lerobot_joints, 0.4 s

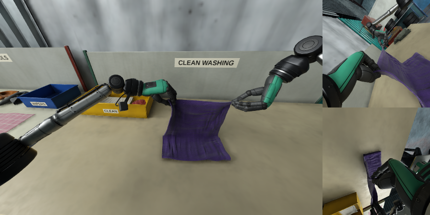R joints 102 58 -75 79 117 -98 164, 564 -249 1034, 38 76 -53, -63 -20 -75, 0, tips 14 41 124, 23 50 126, 3 50 126, -13 47 122, -28 49 110. L joints 74 44 -56 98 115 -43 -55, 560 5 1027, 29 -55 -78, -4 81 -59, 0, tips 13 -36 125, 19 -52 126, 4 -50 126, -13 -47 122, -28 -49 110. Torso joints 201. Base. Head 6 24. Camera 172 9 1266, 82 9 -56, 10 -100 -2
{"right_j1.pos": 102.0, "right_j2.pos": 57.8, "right_j3.pos": -74.7, "right_j4.pos": 79.3, "right_j5.pos": 116.7, "right_j6.pos": -98.3, "right_j7.pos": 164.0, "right_grip.pos": 0, "right_thumb_x.pos": 14.4, "right_thumb_y.pos": 40.8, "right_thumb_z.pos": 124.3, "right_index_x.pos": 22.8, "right_index_y.pos": 50.3, "right_index_z.pos": 125.7, "right_middle_x.pos": 3.0, "right_middle_y.pos": 49.6, "right_middle_z.pos": 125.7, "right_ring_x.pos": -12.7, "right_ring_y.pos": 47.0, "right_ring_z.pos": 121.8, "right_little_x.pos": -27.7, "right_little_y.pos": 48.8, "right_little_z.pos": 109.6, "left_j1.pos": 74.4, "left_j2.pos": 44.1, "left_j3.pos": -55.6, "left_j4.pos": 98.0, "left_j5.pos": 115.5, "left_j6.pos": -43.4, "left_j7.pos": -54.7, "left_grip.pos": 0, "left_thumb_x.pos": 13.4, "left_thumb_y.pos": -35.8, "left_thumb_z.pos": 125.2, "left_index_x.pos": 19.3, "left_index_y.pos": -52.3, "left_index_z.pos": 125.9, "left_middle_x.pos": 4.4, "left_middle_y.pos": -49.9, "left_middle_z.pos": 125.8, "left_ring_x.pos": -12.6, "left_ring_y.pos": -47.5, "left_ring_z.pos": 122.1, "left_little_x.pos": -28.0, "left_little_y.pos": -49.1, "left_little_z.pos": 109.6, "t1.pos": 200.9, "forward.pos": 0.0, "left.pos": 0.0, "turn_left.pos": 0.0, "pan.pos": 5.6, "tilt.pos": 24.1}

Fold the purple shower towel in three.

{"right_j1.pos": 102.2, "right_j2.pos": 57.8, "right_j3.pos": -74.7, "right_j4.pos": 79.2, "right_j5.pos": 116.8, "right_j6.pos": -98.7, "right_j7.pos": 163.9, "right_grip.pos": 0, "right_thumb_x.pos": 17.2, "right_thumb_y.pos": 61.8, "right_thumb_z.pos": 115.6, "right_index_x.pos": 19.7, "right_index_y.pos": 36.8, "right_index_z.pos": 119.8, "right_middle_x.pos": 4.0, "right_middle_y.pos": 44.8, "right_middle_z.pos": 123.4, "right_ring_x.pos": -12.7, "right_ring_y.pos": 46.9, "right_ring_z.pos": 121.8, "right_little_x.pos": -27.5, "right_little_y.pos": 49.7, "right_little_z.pos": 109.5, "left_j1.pos": 74.6, "left_j2.pos": 44.3, "left_j3.pos": -55.6, "left_j4.pos": 98.2, "left_j5.pos": 116.1, "left_j6.pos": -43.4, "left_j7.pos": -55.2, "left_grip.pos": 0, "left_thumb_x.pos": 17.0, "left_thumb_y.pos": -59.7, "left_thumb_z.pos": 115.3, "left_index_x.pos": 19.4, "left_index_y.pos": -38.3, "left_index_z.pos": 120.3, "left_middle_x.pos": 4.4, "left_middle_y.pos": -42.8, "left_middle_z.pos": 122.1, "left_ring_x.pos": -12.5, "left_ring_y.pos": -47.0, "left_ring_z.pos": 121.9, "left_little_x.pos": -27.9, "left_little_y.pos": -49.0, "left_little_z.pos": 109.6, "t1.pos": 200.9, "forward.pos": -0.1, "left.pos": 0.0, "turn_left.pos": 0.0, "pan.pos": 5.6, "tilt.pos": 24.2}
